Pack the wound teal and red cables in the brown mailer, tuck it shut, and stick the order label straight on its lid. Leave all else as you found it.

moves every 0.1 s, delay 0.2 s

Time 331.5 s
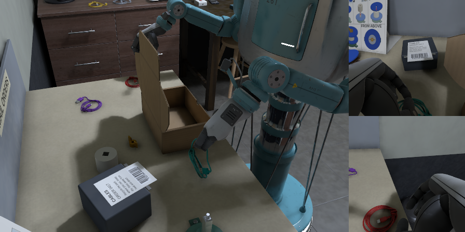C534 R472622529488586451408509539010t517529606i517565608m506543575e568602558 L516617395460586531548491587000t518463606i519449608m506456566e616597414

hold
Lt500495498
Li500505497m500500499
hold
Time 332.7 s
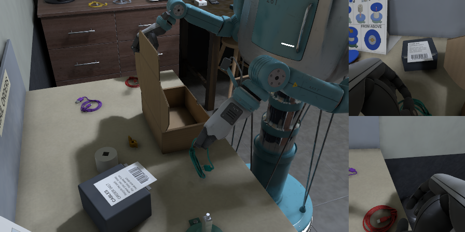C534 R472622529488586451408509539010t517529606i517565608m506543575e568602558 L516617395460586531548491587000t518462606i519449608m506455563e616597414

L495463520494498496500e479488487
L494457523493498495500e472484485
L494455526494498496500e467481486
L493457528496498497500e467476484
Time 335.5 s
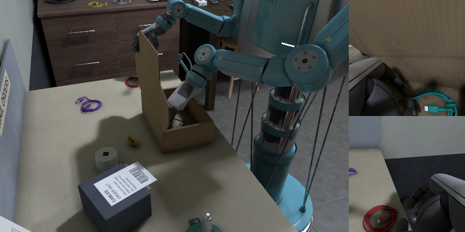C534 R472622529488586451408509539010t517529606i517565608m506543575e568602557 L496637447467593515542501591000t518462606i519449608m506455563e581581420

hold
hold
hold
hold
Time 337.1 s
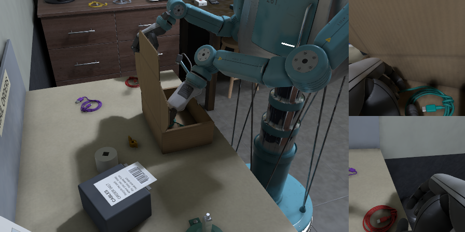C534 R472622529488586451408509539010t517529606i517565608m506543575e568602557 L496638447467593515542501591016t518475607i517431608m506457574e581581420

L500468499
L502459498
L504454494e497487483
L510458486501502501500e504488474
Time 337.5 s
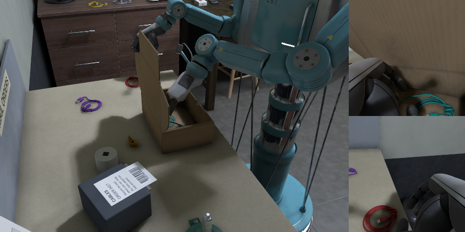C534 R472622529488586451408509539010t517529606i517565608m506543575e568602558 L496628446467593515542501591016t517475607i517431608m506457574e580579417

L517465476502503503500e516492465
L523473465504503505500e529495457
L525479458504504506500e538494454
L523481454505506507500e545492454
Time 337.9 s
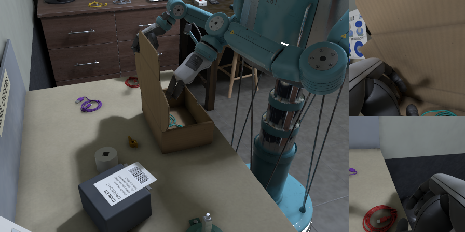C534 R472622529488586451408509539010t517529606i517565608m506543575e568602558 L501611439465592518545500589016t517475607i517431608m506457574e582574407

L520482452506507508500e550488457
L517482450506507509500e552484462
L513482450506507509500e550481468
L505482453506507509500e541481475
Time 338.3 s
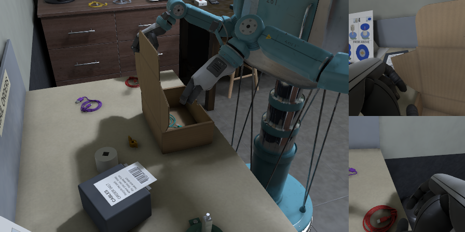C534 R472622529488586451408509539010t517529606i517565608m506543575e568602558 L509603422458587526551499586016t517475607i517431608m506457574e600571387

L494483455506506508500e528481482
L483483459506506508500
L475484463505505508500
L478488473503504506500
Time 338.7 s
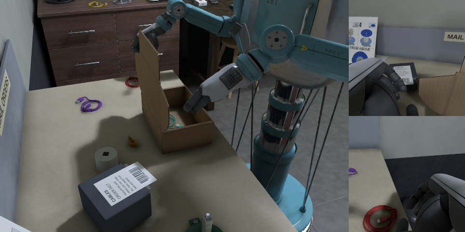C534 R472622529488586451408509539010t517529606i517565608m506543575e568602558 L511596403450578538560499580016t517475607i517431608m506457574e617563376

L484492483502502504500
L492496492
L498499497
L500500500500500500500
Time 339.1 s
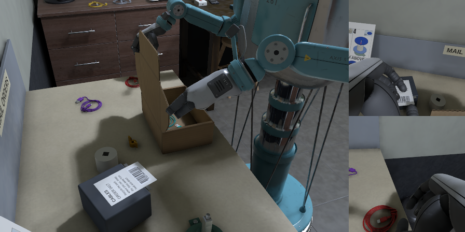C534 R472622529488586451408509539010t517529606i517565608m506543575e568602558 L502590391446571545564500577016t517475607i517431608m506457574e616559375

L500500500
hold
hold
hold
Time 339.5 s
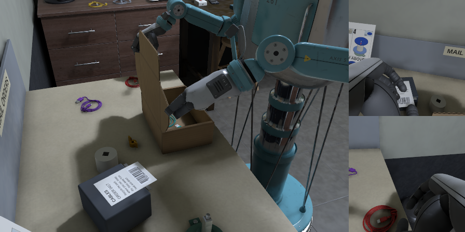C534 R472622529488586451408509539010t517529606i517565608m506543575e568602558 L502590390446571545564500577016t517475607i517431608m506457574e616559375

hold
hold
hold
R495504497e495499506
R490509494e490498512
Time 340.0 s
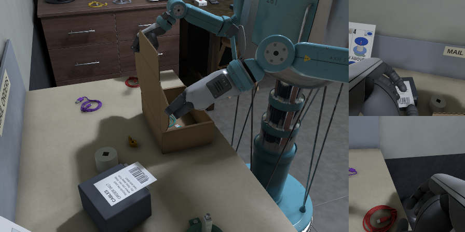C534 R472622529488586451408509539010t517529606i517565608m506543575e568602558 L502590390446571545564500577016t517475607i517431608m506457574e616559375

R482517490e482497514
R476522487e475497514
R472526485e472497507
R472527485e474500496
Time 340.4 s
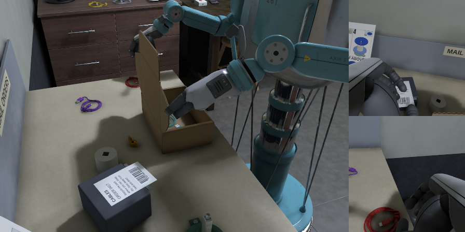C534 R469625527488586451408509539010t517529606i517565608m506543575e564601561 L502590390446571545564500577016t517475607i517431608m506457574e616559375

R478526488
R486523492
R493517496
R498511499
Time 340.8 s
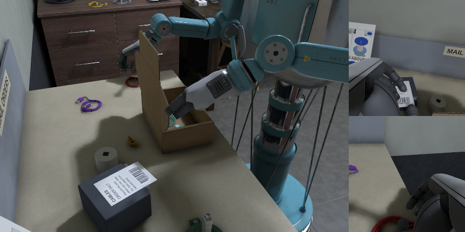C534 R457636521488586451408509539010t517529606i517565608m506543575e553601561 L502590390446571545564500577016t517475607i517431608m506457574e616559375

hold
R500501500
hold
hold
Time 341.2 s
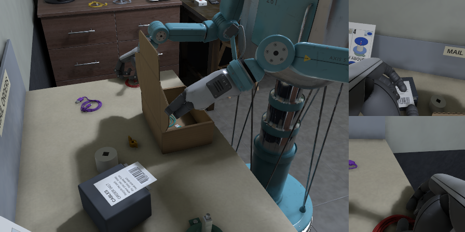C534 R455642519488586451408509539010t517529606i517565608m506543575e552601559 L502590390446571545564500577016t517475607i517431608m506457574e616559375

hold
R499500500
R499501500
R499504500
R499506500
R500506500
R500506500
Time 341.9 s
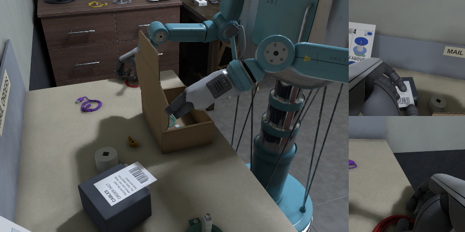C534 R454643519488586451408509539010t517529606i517565608m506543575e552601559 L502590390446571545564500577016t517475607i517431608m506457574e616559375

R500500500
Ri500502501
Ri500502501
hold
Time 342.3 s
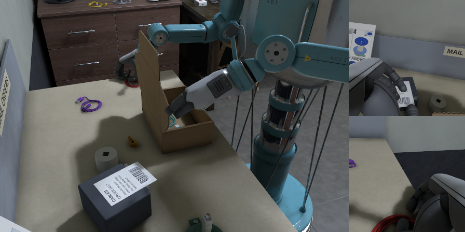C534 R454644519487586451408509539010t517529606i518564607m506543575e552601559 L502590390446571545564500577016t517475607i517431608m506457574e616559375

hold
hold
R500501500i499501501
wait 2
Rt500505500i500495500
hold
Ri501495500
R501501500i501495500
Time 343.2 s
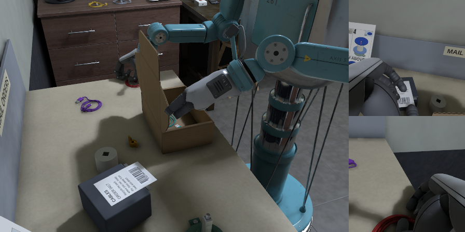C534 R454644519487586451408509539010t518529606i517565608m506543575e552601559 L502590390446571545564500577016t517475607i517431608m506457574e616559375

Rt500501500i501495500
Rt500502500i500495500
Rt500503500i500495500
Rt500503500i500495500
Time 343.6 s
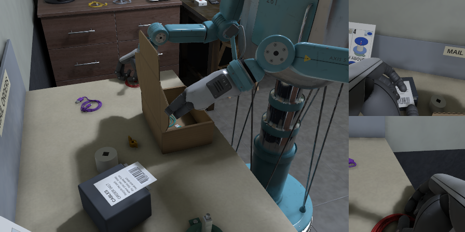C534 R454644519488586451408509539002t518534606i519558608m506543575e552601559 L502590390446571545564500577016t517475607i517431608m506457574e616559375

Rt500503500i501495500
Rt500504500i501495499
Ri501495498
Rt500502498i500497498
Rt500504497i500495497m500500498
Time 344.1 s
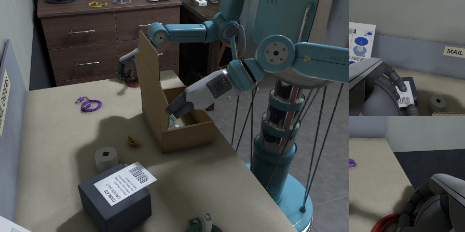C534 R454644519488586451408509539000t518536608i519553609m506543575e552601559 L502590390446571545564500577016t517475607i517431608m506457574e616559375

Rt500507496i501493496m500500497
R500499500t501507496m500500497
R500495500m500500497
R500486500m500500497
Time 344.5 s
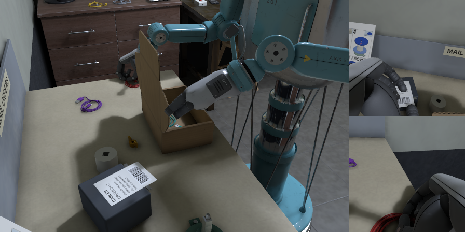C534 R454644519488586451408509539000t518536607i519552608m506543573e552601559 L502590390446571545564500577016t517475607i517431608m506457574e616559375

R500475500m500500497
R500462500m500500497
R499451500m500500497
R499451500m500500497
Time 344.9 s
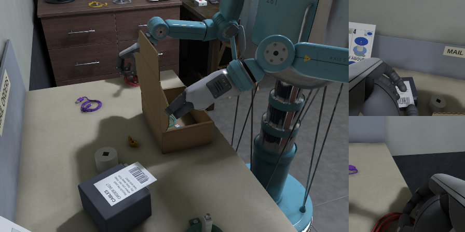C534 R455636519488586451408509539000t518536607i519551608m507544569e552601559 L502590390446571545564500577016t517475607i517431608m506457574e616559375

R500460500m500500497
R501475500m500500497
R500489500
Rm500501498
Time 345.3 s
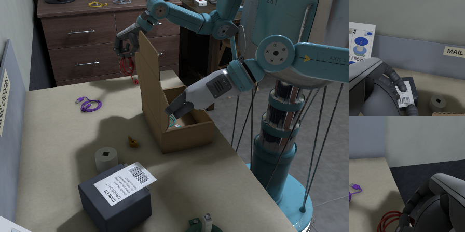C534 R454618519487586451408509539000t518536607i519551608m507544565e547600561 L502590390446571545564500577016t517475607i517431608m506457574e616559375

hold
hold
hold
hold
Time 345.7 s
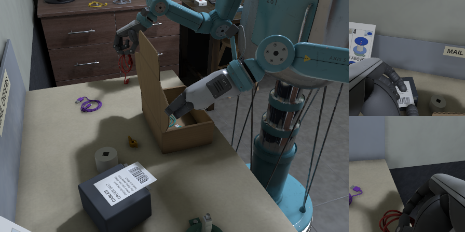C534 R454616519488586451408509539000t518536607i519551608m507544563e546600561 L502590390446571545564500577016t517475607i517431608m506457574e616559375

hold
hold
hold
R505496495
